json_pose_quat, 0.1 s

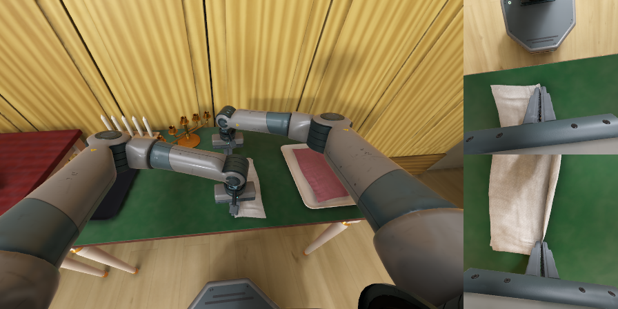R 672 -38 13, 0 0 -100, -1 100 0, 4. L 421 -43 14, 0 0 -100, -1 100 0, 3. Base. Camera 135 -7 642, 68 -6 -73, -9 -100 0
{"right": {"position": [0.672, -0.038, 0.013], "rotation": [0.000, 0.007, -1.000, 0.002], "gripper": 0.004}, "left": {"position": [0.421, -0.043, 0.014], "rotation": [0.001, 0.006, -1.000, 0.002], "gripper": 0.003}, "base": [0.000, 0.000, 0.000]}

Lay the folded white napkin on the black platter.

{"right": {"position": [0.672, -0.047, 0.012], "rotation": [0.001, 0.004, -1.000, 0.002], "gripper": 0.002}, "left": {"position": [0.421, -0.052, 0.012], "rotation": [0.001, 0.004, -1.000, 0.001], "gripper": 0.002}}
